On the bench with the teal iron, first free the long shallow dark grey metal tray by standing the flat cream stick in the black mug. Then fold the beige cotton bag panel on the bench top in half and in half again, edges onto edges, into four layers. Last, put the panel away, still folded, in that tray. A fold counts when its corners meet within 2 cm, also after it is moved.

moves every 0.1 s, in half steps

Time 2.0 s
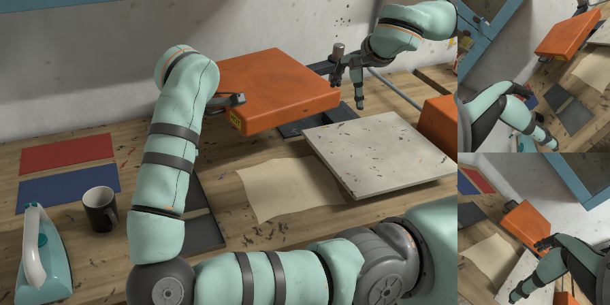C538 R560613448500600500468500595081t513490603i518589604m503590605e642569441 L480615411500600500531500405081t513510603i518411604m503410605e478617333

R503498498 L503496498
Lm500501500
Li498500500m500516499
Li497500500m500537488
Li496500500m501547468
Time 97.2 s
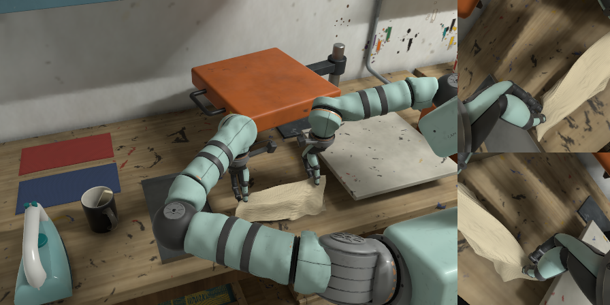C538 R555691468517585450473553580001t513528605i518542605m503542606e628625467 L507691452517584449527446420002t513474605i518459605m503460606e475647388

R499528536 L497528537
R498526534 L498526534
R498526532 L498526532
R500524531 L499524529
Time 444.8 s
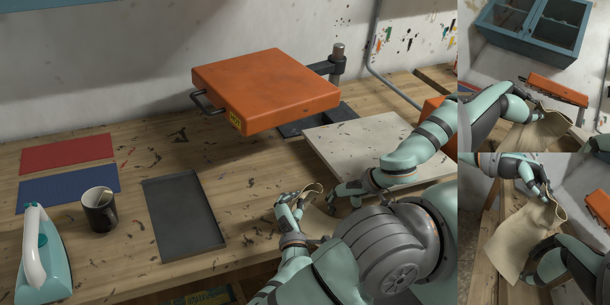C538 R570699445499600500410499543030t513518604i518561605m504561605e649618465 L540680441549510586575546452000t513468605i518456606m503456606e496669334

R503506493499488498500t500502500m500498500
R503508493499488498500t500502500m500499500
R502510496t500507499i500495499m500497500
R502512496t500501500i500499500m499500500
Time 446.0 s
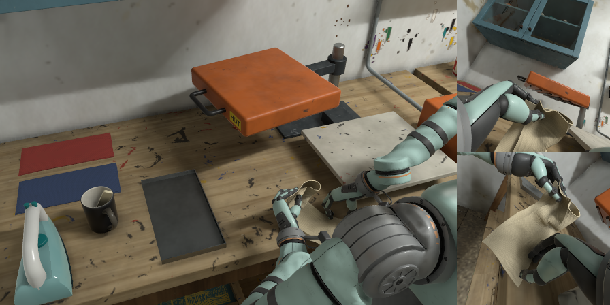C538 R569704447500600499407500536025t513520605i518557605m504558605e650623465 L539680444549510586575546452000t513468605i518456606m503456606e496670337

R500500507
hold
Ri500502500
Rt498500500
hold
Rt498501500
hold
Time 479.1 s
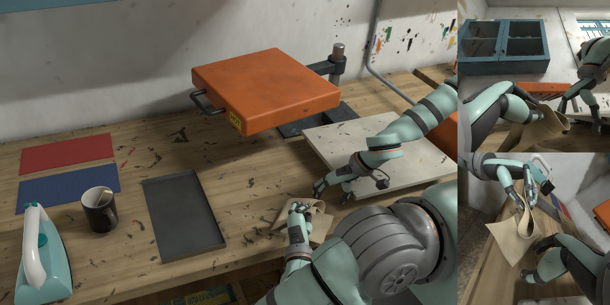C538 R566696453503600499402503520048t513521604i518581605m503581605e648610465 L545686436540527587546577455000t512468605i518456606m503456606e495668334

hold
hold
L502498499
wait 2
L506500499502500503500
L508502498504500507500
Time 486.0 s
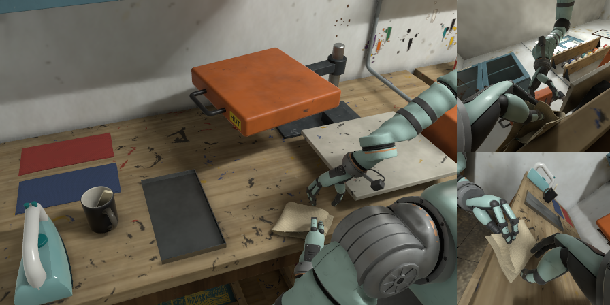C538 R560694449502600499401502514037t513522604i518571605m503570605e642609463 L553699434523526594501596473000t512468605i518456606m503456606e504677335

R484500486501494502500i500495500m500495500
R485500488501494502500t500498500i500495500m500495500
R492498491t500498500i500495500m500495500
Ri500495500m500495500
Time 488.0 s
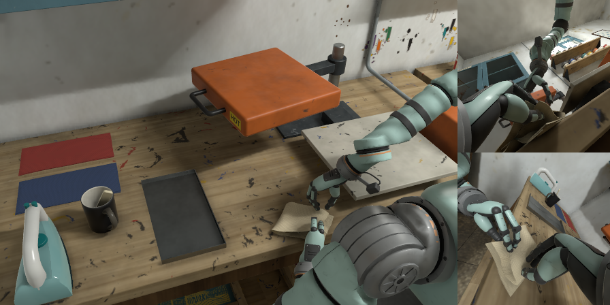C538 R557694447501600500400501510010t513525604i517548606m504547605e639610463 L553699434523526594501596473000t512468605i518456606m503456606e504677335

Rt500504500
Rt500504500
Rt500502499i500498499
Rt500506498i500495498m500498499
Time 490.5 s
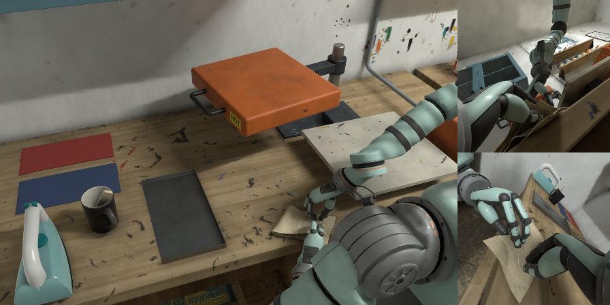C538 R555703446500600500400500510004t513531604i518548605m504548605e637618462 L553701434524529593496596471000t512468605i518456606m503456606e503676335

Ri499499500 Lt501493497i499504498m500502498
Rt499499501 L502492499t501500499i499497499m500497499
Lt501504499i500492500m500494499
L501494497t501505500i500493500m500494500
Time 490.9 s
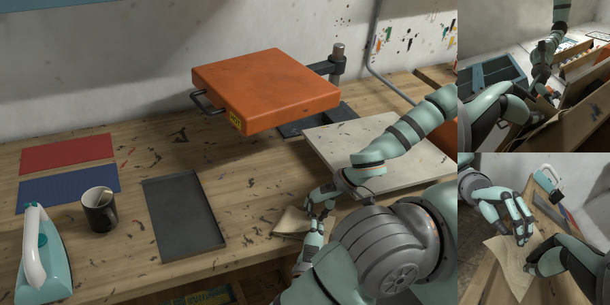C538 R555703446500600500400500510003t513532605i517547605m504548605e637618462 L552700434524529593497596471006t513470604i518451606m503452605e502675335

Rt499498500 Lt500504500i500495500
Ri501501500
Li500500499
hold
hold
Li500500501
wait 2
L501498494501500502500
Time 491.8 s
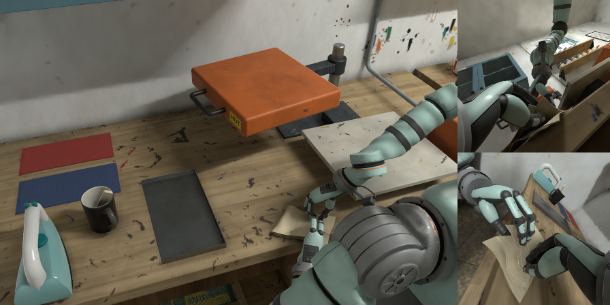C538 R555703446500600500400500510004t513531604i518548605m504548605e637618462 L552700434524529593496596471012t513473605i518449606m503449605e502675335

L498498489501502502500
Rt499498500 L495500489501502502500
L495500489501502502500
L497498488502502503500
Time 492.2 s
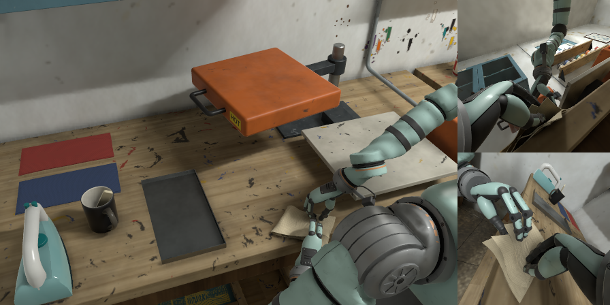C538 R555703446500600500400500510004t513531604i518548605m504548605e637618462 L551701431525529593495596472012t513473605i518449606m503449605e501674334

L498498489
L496498490501502502500
L496498490501504502500
Rt500498501 L499498494
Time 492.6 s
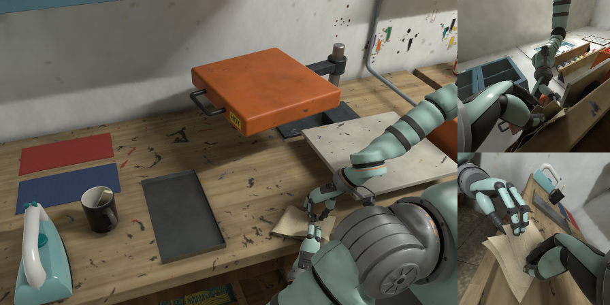C538 R555703446500600500400500510005t512531604i518548605m504548605e637618462 L550701429526528592493596473012t513473605i518449606m503449605e500672333

hold
hold
hold
L502498496
L500498493
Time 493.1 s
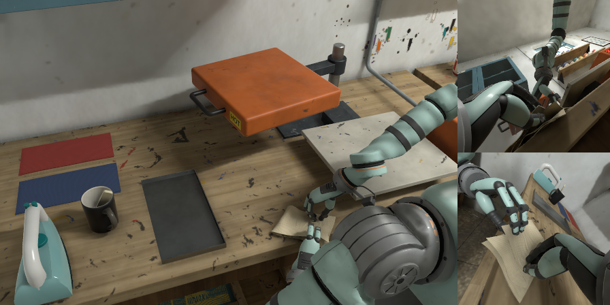C538 R555703446500600500400500510005t513531605i518548605m504548605e637618462 L550701429526528592493596473012t513473605i518449606m503449605e499672333

L499496494
L500496496
Rt500499501
L502498496
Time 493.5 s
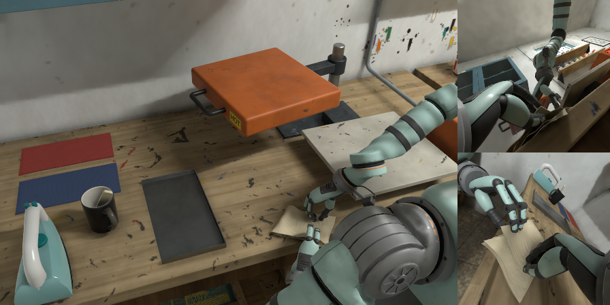C538 R555703446500600500400500510004t513531605i518548605m504548605e637618462 L549701428526528592493596473012t513473605i518449606m503449605e499672332

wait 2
Rt500498500
hold
Lt500497500i500505500m500503500
Lt500495500i500507500m500505500
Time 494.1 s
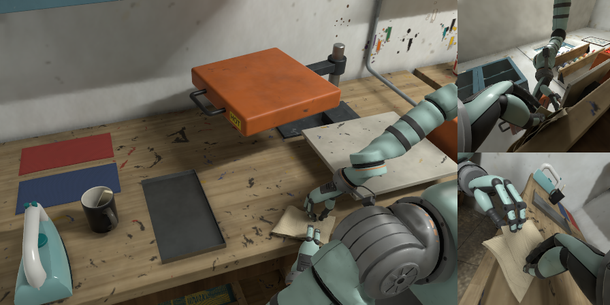C538 R555703446500600500400500510004t513531605i518548605m504548605e637618462 L549701428526528592493596473009t513472605i518451606m503450606e499672332

L503498501t500495500i500507500m500506500
Rt500498500 Lt500495500i500508499m500506500
L503500498t500495500i500508498m500506500
L503500498t500494500m500506500
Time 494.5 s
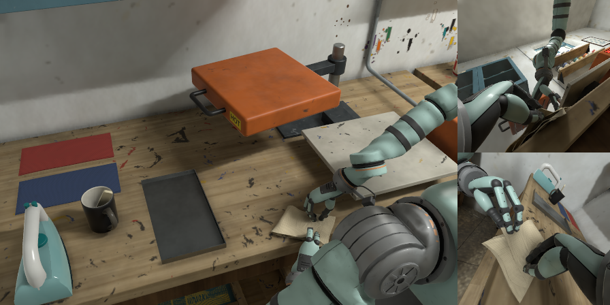C538 R555703446500600500400500510005t513531604i518548605m504548605e637618462 L550701428526528592493596473000t513469606i518457606m503456606e499672332

Lt500493499m500506499
Li499505498m501503498
Lt501487496i498508497m501505497
Lt501486495i498509496
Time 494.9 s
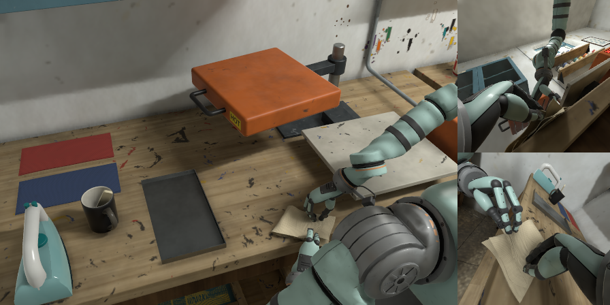C538 R555703446500600500400500510005t513531604i518548605m504548605e637618462 L550701428526528592493596473000t512468606i518459605m503457606e499672332

Li499508497
hold
hold
hold
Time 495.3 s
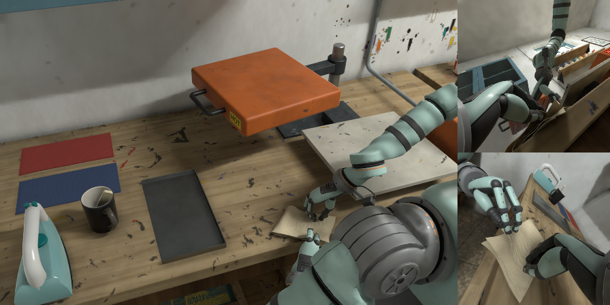C538 R555703446500600500400500510005t513531604i518548605m504548605e637618462 L550701428526528592493596473000t512468606i518460605m503458606e499672332

hold
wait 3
Rt500499501
R502494499
R502484499
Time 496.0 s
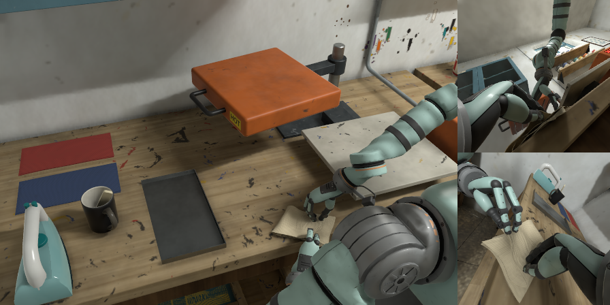C538 R555703446500600500400500510005t513531605i518548605m504548605e637618462 L550701428526528592493596473000t512468606i518460605m503458606e499672332

R504478500
R506476499t500501500
R508476498t500501499
R511478495
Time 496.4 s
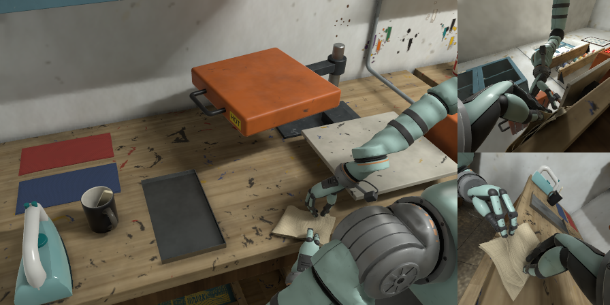C538 R556699446500600500400500510005t512530605i518548605m504548605e638614463 L550701428526528592493596473000t512468606i518460605m503458606e499672332

R516480495
R518484496
R516488495
hold
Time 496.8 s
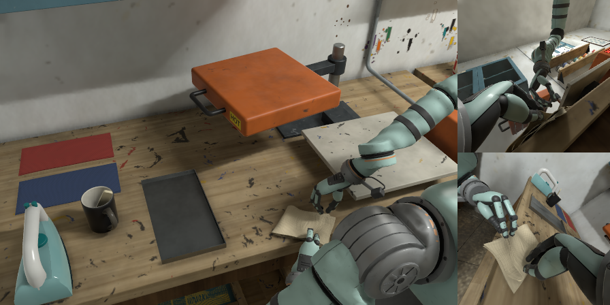C538 R559696445500600500400500510005t513531604i518548605m504548605e641612463 L550701428526528592493596473000t512468606i518460605m503458606e499672332

hold
L502498499
hold
R504498500
hold
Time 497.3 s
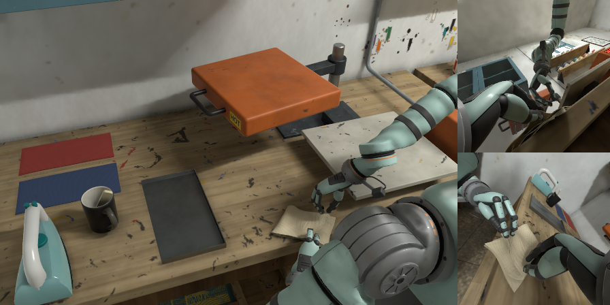C538 R559696445500600500400500510005t513531604i518548605m504548605e641612463 L550702428526528592493596473000t512468606i518460605m503458606e499672332

R505500497499500498500
R507504493500500496500
R509508492500500493500
R510510494499500491500
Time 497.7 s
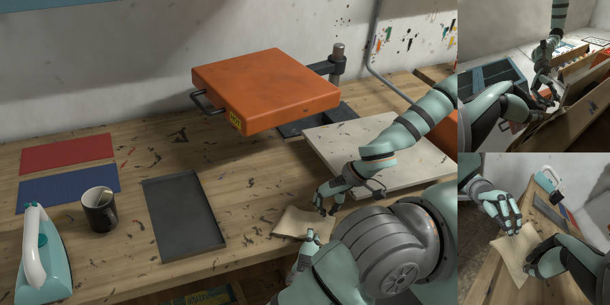C538 R561697444503600500401503510005t513531604i518548605m504548605e640611463 L550702428526528592493596473000t512468606i518460605m503458606e499672332

R510510494499500491500
R511512491500500493500
R509512492499500494500
R507512496
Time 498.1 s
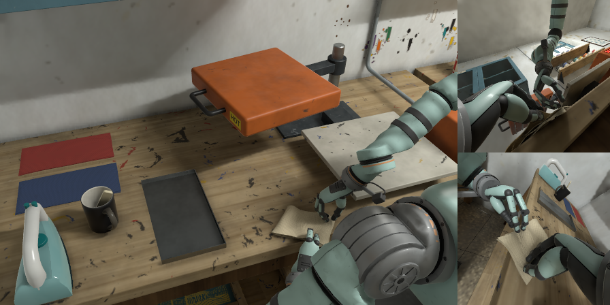C538 R562700443509600499401509510005t513531604i518548605m504548605e638611462 L550702428526528592493596473000t512468606i518460605m503458606e499672332

R505514497501500497500
R505514497
R503510498500500500500 L504498500
L507498500
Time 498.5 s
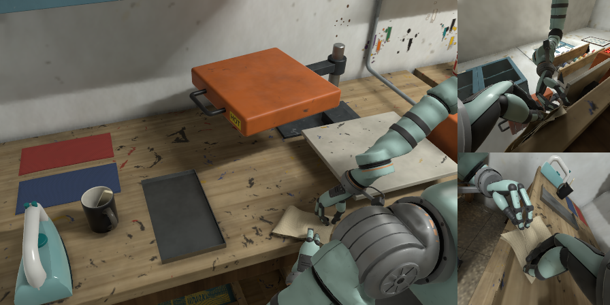C538 R563704442511599499401511510004t513531604i518548605m504547605e637613462 L550702428526528592493596473000t512468606i518460605m503458606e500672333

L509496499
L510496501500502500500
L510496501
L510496501500502500500
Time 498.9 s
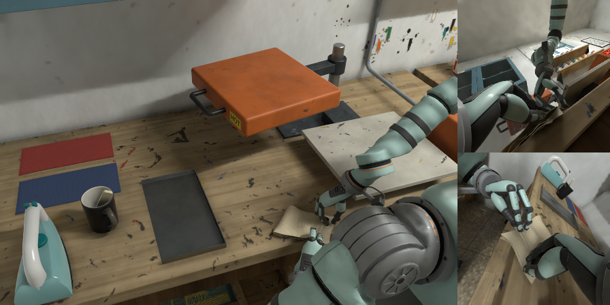C538 R563704443510599499401510510004t513531604i518547605m504547605e637613462 L551701428527528592492596473000t512468606i518461605m503458606e500673333

hold
L507496500501502502500
L510496501
L510498501500502500500
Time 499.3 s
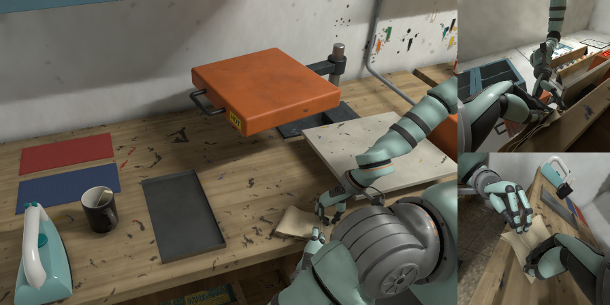C538 R563704442510599499401510510004t513531604i518547605m504547605e637613462 L553701429528528592492596474000t512468606i518461605m503458606e500673334

L507498500
Ri499500501
hold
Rm499501500
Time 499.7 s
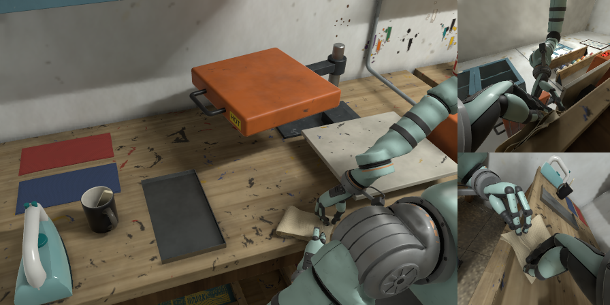C538 R563703442510599499401510510004t513531604i517547606m503547605e637613462 L554701429529528592492596473000t512468606i518461605m503458606e500673334

R502500499i500501500
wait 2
Ri500502500
Rm501501500 L503494498t502488496i499505498m500504498
Ri501502500 L503492498t501494498i499498500m500499499
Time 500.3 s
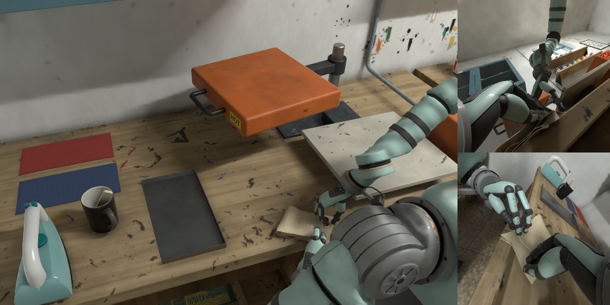C538 R563704442510599499401511510004t513531604i517547605m503548605e637613462 L554701428529528592492596473000t512468606i518460605m503458606e500673334

Ri501502501m501501501 Lt501502499i500491501m500493499
Ri501502501 L503496501t501504499i500486502m500492499
Lt502505499i500488500m500492500
Ri500503501 L502496499i500491499m500496500
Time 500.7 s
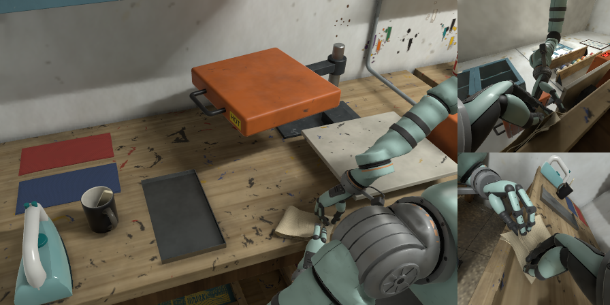C538 R563704443510599499401510510004t513531604i518547605m504548605e637613462 L554701429529528592492596473009t513472604i518451607m503449605e500673334

Lt500502500i500497498
hold
Li500501500
hold
Rm499501500
L501498497500502500500
L498498492
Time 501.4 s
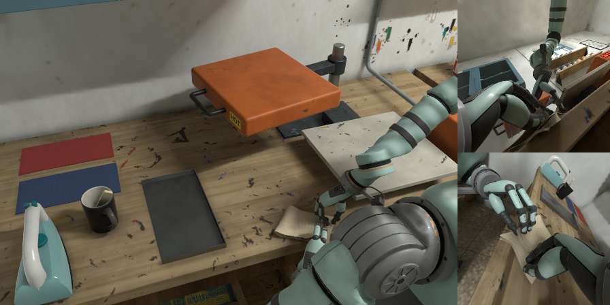C538 R563704442510599499401511510004t513531604i518547605m503548605e637613462 L554701428529528591492596473012t513473605i518449605m503449605e500673334

L495500489
Rm500500501 L496500486500502500500
L497500488
L497500488500502500500
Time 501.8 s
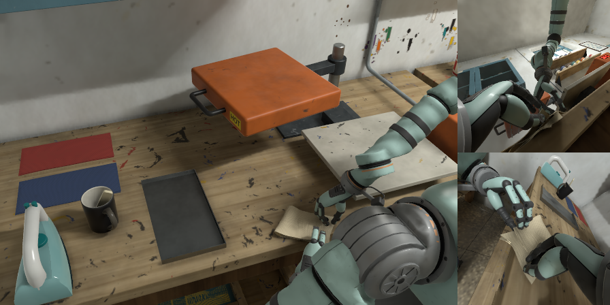C538 R563704442510599499401511510004t513531604i518547605m503548606e637613462 L552701426530528591491596473012t513473605i518449605m503449605e499671332

L495500489
L495498489500502500500
Ri500503500 L497498488
L496500486501502502500
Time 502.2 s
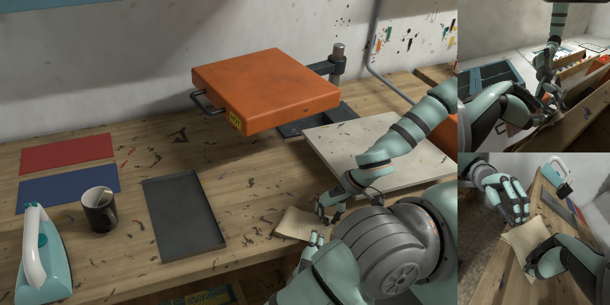C538 R563703442510599499401511510004t513531604i518547605m503547606e637613462 L551701423532528591491596473012t513473605i518449605m503448605e498670331

R503496498 L496498486500502500500
R504486500i500503501m501501500 L498494485498504501500
R503478501501500502500i500501501 L498492482497504502500
R501476502i500498500 L497492483497504502500
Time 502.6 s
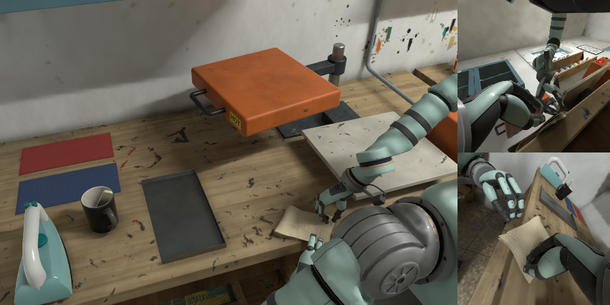C538 R563701443510599499401510510006t513531604i518551606m504548606e637611462 L550701420534530589490596472012t513473605i518449605m503449605e496667329

R502478503500500504500 L499492487
R504478507500500507500 L501492490498502501500
R504480510500500507500m499499500 L500494493
R504484510501500509500
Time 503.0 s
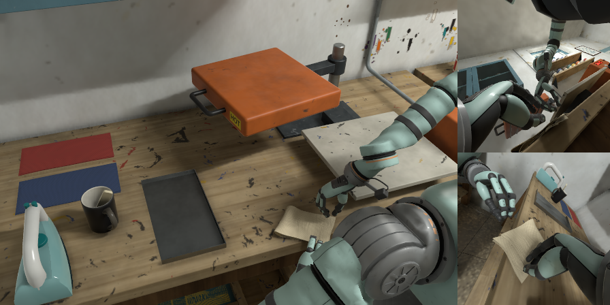C538 R563697444506600499401506510005t513531604i518548605m504548606e641610463 L549700418535531588488595471012t513473605i518449605m503448605e494665328

R502486508501500509500
R504488510500500507500
R502490508501500506500
hold
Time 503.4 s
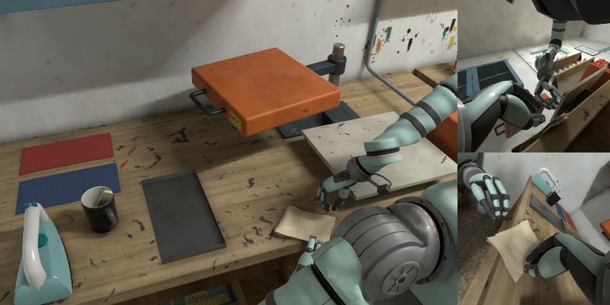C538 R563695446500600500400500510004t513531604i518548605m503547606e645610464 L549700418535531588488595471012t513473605i518449605m503448605e494665328

hold
hold
L493492504497502502500t500505500i500494500m500494500
L486488508492504502500t500511500i500488500m500489500
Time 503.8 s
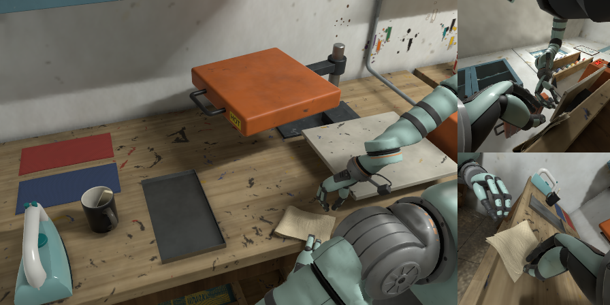C538 R563695447500600500400500510004t513531604i518548605m503547606e645611464 L548700418535532588488595470014t512474605i518448605m503447605e493664328

L483486510490504504500t500513500i500486500m500487500e473470514
L482484509489504505500
L482486509489504505500
L481486511491504505500
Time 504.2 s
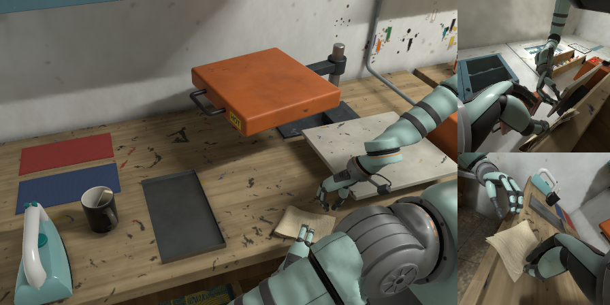C538 R563695447500600500400500510004t513531604i518548605m503547606e645611464 L543697421537542583483591462039t512486605i518434605m503435605e488657331

L480488513491504505500
L480490513490504504500
L478494514490502504500
L479496515493502504500
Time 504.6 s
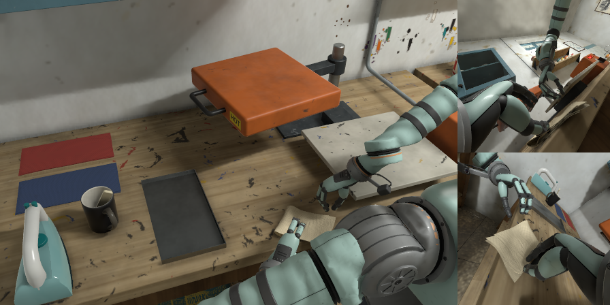C538 R563695447500600500400500510004t513531604i518548605m503547606e645611464 L538696424538548579480588456040t512487605i518434605m503434605e484651333

L479500515493502504500
L479502515495500503500
L483502515495498503500
L487500513
